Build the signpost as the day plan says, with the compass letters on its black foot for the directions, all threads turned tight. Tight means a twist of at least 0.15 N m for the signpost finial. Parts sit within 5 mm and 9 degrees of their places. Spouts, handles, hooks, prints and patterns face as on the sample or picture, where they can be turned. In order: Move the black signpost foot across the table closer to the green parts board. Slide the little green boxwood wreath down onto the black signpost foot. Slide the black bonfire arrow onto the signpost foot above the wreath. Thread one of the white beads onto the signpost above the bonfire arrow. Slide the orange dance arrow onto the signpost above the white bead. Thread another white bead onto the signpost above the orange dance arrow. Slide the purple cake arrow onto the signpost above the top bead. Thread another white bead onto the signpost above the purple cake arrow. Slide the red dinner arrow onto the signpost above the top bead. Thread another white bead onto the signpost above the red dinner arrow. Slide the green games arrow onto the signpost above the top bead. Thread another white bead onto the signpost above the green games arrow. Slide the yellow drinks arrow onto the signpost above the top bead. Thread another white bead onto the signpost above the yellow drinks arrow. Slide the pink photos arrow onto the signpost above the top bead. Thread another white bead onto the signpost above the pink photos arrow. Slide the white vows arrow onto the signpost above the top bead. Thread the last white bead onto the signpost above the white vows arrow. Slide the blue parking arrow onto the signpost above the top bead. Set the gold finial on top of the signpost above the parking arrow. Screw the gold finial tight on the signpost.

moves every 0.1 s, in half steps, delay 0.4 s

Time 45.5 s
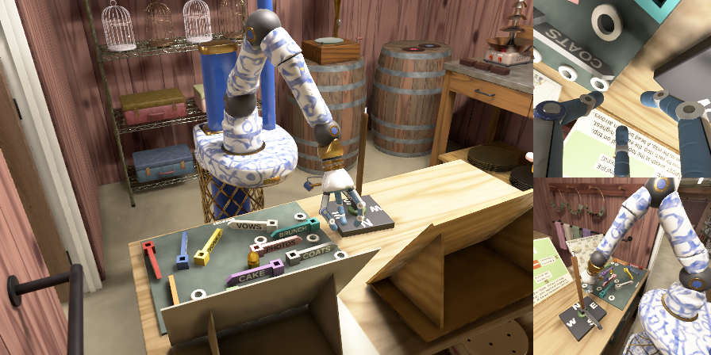C529 R549664477519587455588505546053t500466647i529517647m470517647e497546532

hold
hold
Rt500478500i491495502m494504500
hold
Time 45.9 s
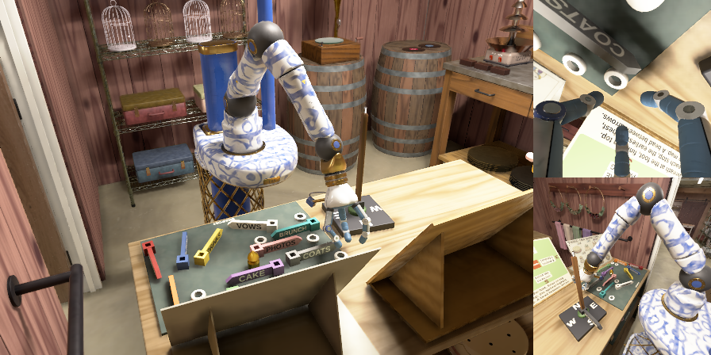C529 R550667469520586454588505547053t500466647i529517647m470517647e498550529

Ri490494501
Ri487492498
Ri486492497
Ri486492496
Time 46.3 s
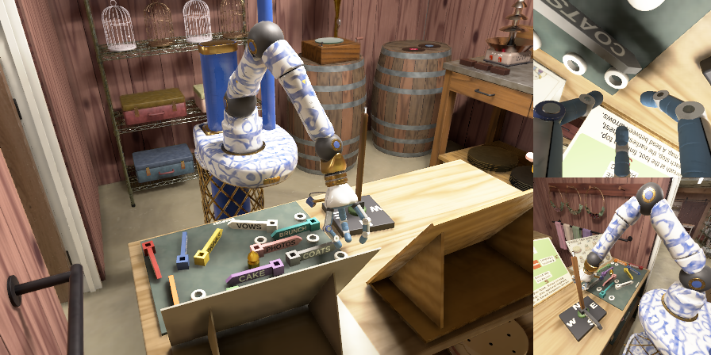C529 R550667469520586453588505547060t500454647i526515648m468519647e498550529

Ri489493496
Ri493496497
R500500500
hold
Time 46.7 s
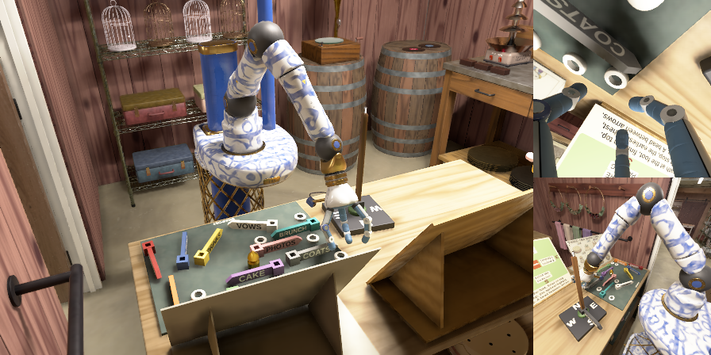C529 R550667469520586453588505547058t500444647i511507647m464521647e498550529

hold
R500526500
R501552502
R503556500
R500538500
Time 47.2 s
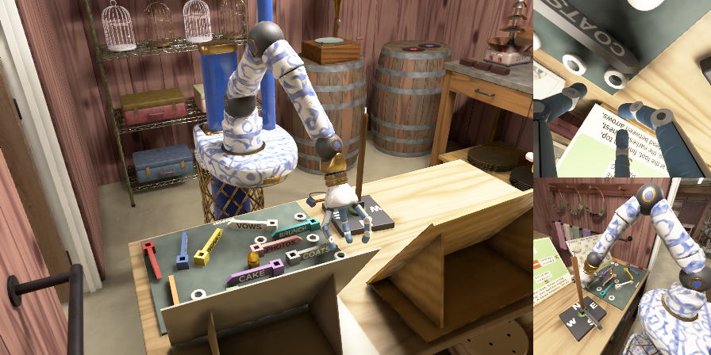C529 R550667469520586453588505547051t500444647i503502643m464521647e498550529

R498518501
R500506500
hold
hold
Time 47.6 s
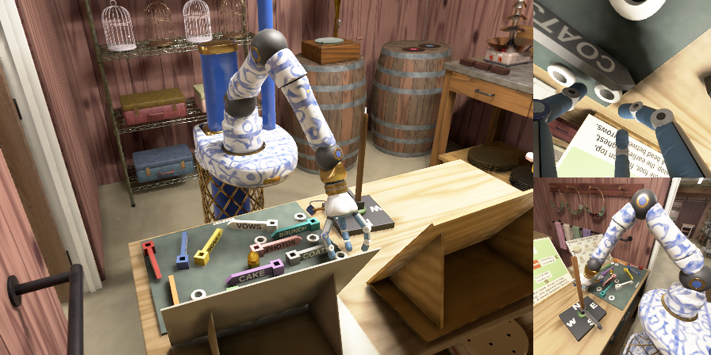C529 R550676469520586453588505547051t500444647i503502643m464521647e500556524

Rt500512500
Rt500515500
Rt500513499
R501502502
